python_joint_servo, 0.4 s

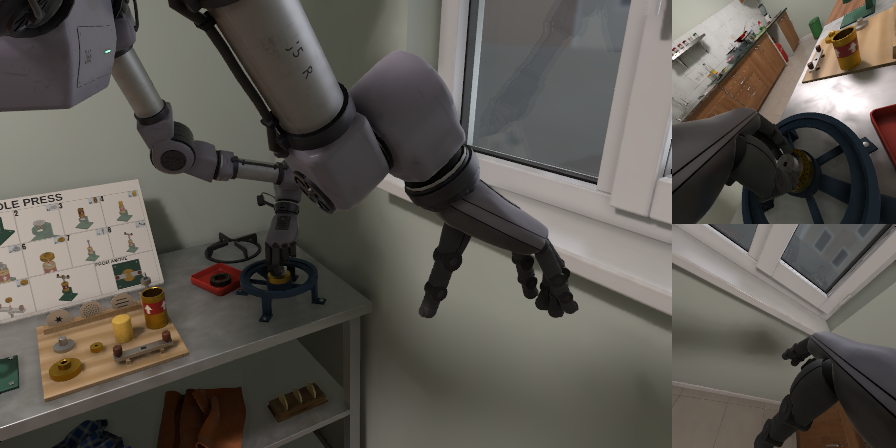R joints -46 118 119 14 -26 106, 487 -386 411, 0 0 -100, 100 0 0, 96, tips 15 -12 123, 26 105 124, 5 106 125, -16 106 122, -40 102 103. L joints 10 23 63 55 -96 -126, 340 383 87, 1 0 -100, 38 92 0, 25, tips 16 -28 124, 22 -66 125, 5 -69 126, -12 -42 57, -28 -40 51. Torso joints 722. Base. Camera 253 -793 674, 19 91 -37, 98 -21 -1
right.servo_j([-0.805, 2.066, 2.074, 0.241, -0.459, 1.851])
right.gripper.move(0.096)
right.move_thumb(0.015, -0.012, 0.123)
right.move_index(0.026, 0.105, 0.124)
right.move_middle(0.005, 0.106, 0.125)
right.move_ring(-0.016, 0.106, 0.122)
right.move_little(-0.040, 0.102, 0.103)
left.servo_j([0.171, 0.405, 1.108, 0.952, -1.676, -2.192])
left.gripper.move(0.025)
left.move_thumb(0.016, -0.028, 0.124)
left.move_index(0.022, -0.066, 0.125)
left.move_middle(0.005, -0.069, 0.126)
left.move_ring(-0.012, -0.042, 0.057)
left.move_little(-0.028, -0.040, 0.051)
torso.move(0.722)
base.move(0.000, 0.000, 0.000)

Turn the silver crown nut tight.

right.servo_j([-0.805, 2.064, 2.075, 0.242, -0.458, 1.850])
left.servo_j([0.317, 0.235, 0.921, 0.402, -1.880, -2.880])
left.gripper.move(0.010)
left.move_thumb(0.016, -0.042, 0.120)
left.move_index(0.022, -0.060, 0.124)
left.move_middle(0.005, -0.058, 0.122)
left.move_ring(-0.011, -0.041, 0.057)
left.move_little(-0.027, -0.039, 0.052)
